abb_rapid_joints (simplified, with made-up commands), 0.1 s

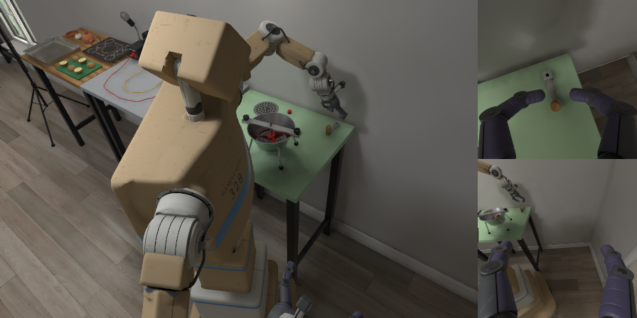R joints -4 57 54 133 -84 34 172, 301 -301 388, 44 80 -41, 84 -53 -12, 126, tips 0 -74 146, 0 74 147. L joints 92 75 -122 89 -44 -23 -126, 393 615 103, 34 32 -88, 68 -73 0, 31, tips 0 24 130, 0 -24 131. Torso joints 618. Base. Camera 256 -599 1046, -18 69 -70, 98 15 -10
T_ROB_R: MoveAbsJ [-3.9,57.0,53.8,132.9,-84.3,34.2,172.4], v10, fine, tool0;
T_ROB_R: g_MoveTo 126.1;
T_ROB_R: Set_thumb [0.0,-74.4,146.1];
T_ROB_R: Set_index [0.0,73.6,146.7];
T_ROB_L: MoveAbsJ [91.9,75.4,-121.8,89.3,-43.9,-22.6,-126.2], v10, fine, tool0;
T_ROB_L: g_MoveTo 31.4;
T_ROB_L: Set_thumb [0.0,24.1,130.0];
T_ROB_L: Set_index [0.0,-23.9,130.7];
Set_torso [617.8];
Set_base [0.0,0.0,0.0];

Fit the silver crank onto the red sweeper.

T_ROB_L: MoveAbsJ [84.2,70.4,-122.9,82.8,-36.2,-27.3,-118.8], v400, fine, tool0;
T_ROB_L: g_MoveTo 31.2;
T_ROB_L: Set_index [0.0,-23.7,130.6];
Set_base [0.1,0.1,0.0];
